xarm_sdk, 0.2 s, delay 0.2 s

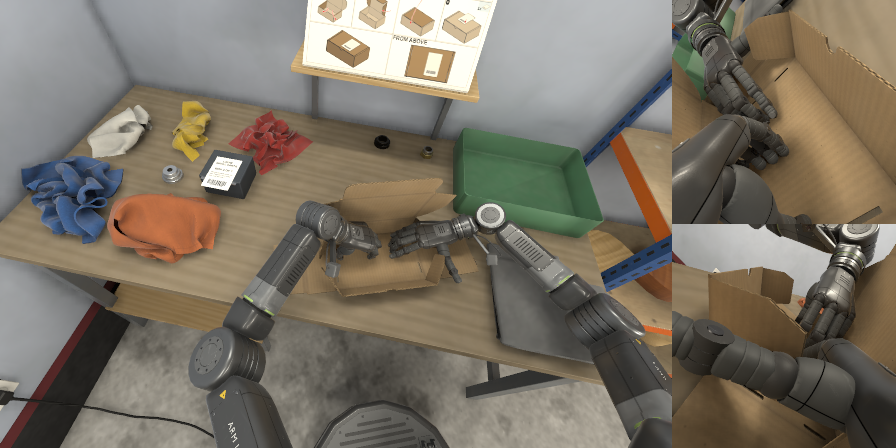R 566 -93 -5, 3 42 -91, 0 91 42, 83, tips 123 3 31, 21 104 125, 4 99 125, -13 101 122, -29 104 102. L 571 60 19, 13 1 -99, 1 100 1, 63, tips 15 -8 124, 21 -86 126, 4 -85 125, -13 -86 122, -27 -88 109. Base. Camera 211 214 734, 54 -14 -83, -16 -99 6
right.set_servo_cartesian([565.7, -93.2, -5.4, 155.2, 1.6, 179.5])
right.set_gripper_position(739)
right.move_thumb(122.6, 2.9, 30.6)
right.move_index(21.4, 104.2, 124.7)
right.move_middle(4.0, 98.6, 125.0)
right.move_ring(-12.6, 100.5, 122.4)
right.move_little(-29.3, 104.4, 102.0)
left.set_servo_cartesian([570.9, 59.8, 18.7, 179.5, 7.3, 179.5])
left.set_gripper_position(554)
left.move_thumb(14.8, -8.0, 124.4)
left.move_index(20.8, -85.8, 125.6)
left.move_middle(3.8, -85.5, 125.4)
left.move_ring(-12.6, -85.9, 122.0)
left.move_little(-27.4, -88.2, 108.9)
base.move(0.0, 0.0, 0.0)

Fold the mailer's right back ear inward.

right.set_servo_cartesian([561.5, -92.4, -19.1, 154.4, -0.1, 179.4])
right.set_gripper_position(789)
right.move_thumb(121.1, -1.4, 34.4)
right.move_index(21.3, 109.3, 122.7)
right.move_middle(3.9, 97.4, 125.0)
right.move_ring(-12.6, 92.1, 122.0)
right.move_little(-27.9, 104.0, 102.7)
left.set_servo_cartesian([570.4, 61.9, 8.4, 177.7, 6.9, 179.3])
left.move_thumb(14.9, -7.9, 124.4)
left.move_index(21.8, -85.9, 125.8)
left.move_middle(3.8, -85.4, 125.4)
left.move_ring(-12.5, -85.6, 122.0)
left.move_little(-27.3, -87.7, 108.9)
base.move(0.1, -0.1, 0.0)
